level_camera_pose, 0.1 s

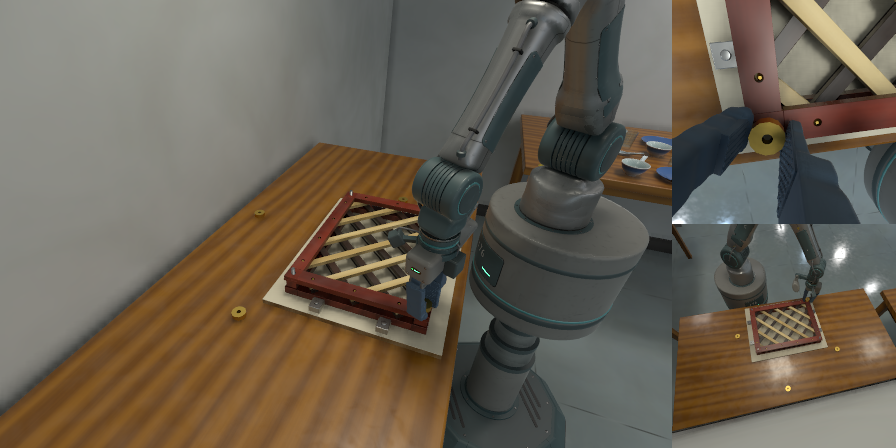R 180 502 493, 6 100 8, 69 -10 72, 28. Base. Camera 576, 1 56 83, 100 -2 0
R545625373506600508569490572028 B500500500

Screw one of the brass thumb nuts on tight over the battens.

R546625372509600504595490530017
